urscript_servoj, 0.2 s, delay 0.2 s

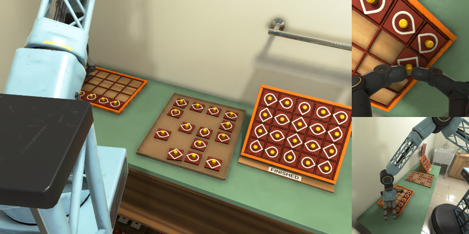R joints 1 58 26 86 -26 42 -73, 778 230 44, -3 7 -100, -28 96 8, 6, tips 0 -17 158, 30 110 168, 0 12 160, -30 111 168. Torso joints 539. Camera -282 -245 772, 76 4 -64, 9 -100 4
servoj([0.0093, 1.0092, 0.4464, 1.5086, -0.4493, 0.7345, -1.2686])
rq_move(245)
set_thumb([0.000, -0.017, 0.158])
set_index([0.030, 0.110, 0.168])
set_middle([0.000, 0.012, 0.160])
set_ring([-0.030, 0.111, 0.168])
set_torso([0.539])

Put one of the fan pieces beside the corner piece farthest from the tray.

servoj([0.0039, 1.0165, 0.4441, 1.5052, -0.4570, 0.7192, -1.2714])
rq_move(255)
set_thumb([0.000, -0.016, 0.157])
set_middle([0.000, 0.010, 0.159])
set_ring([-0.030, 0.110, 0.168])
